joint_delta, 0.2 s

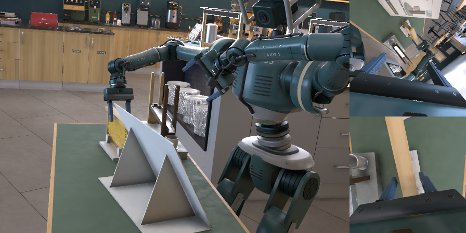R joints 82 91 -95 100 -72 71 -76, 370 -438 138, 6 34 -94, 99 -17 0, 58. L joints -53 136 67 128 142 -28 -96, 329 -19 367, -2 -82 -58, 48 -51 71, 109. Torso joints 427. Base. Camera 1153 999 598, -57 -78 -26, -82 57 9

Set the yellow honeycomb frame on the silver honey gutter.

R500500500500500500500460 B500500500
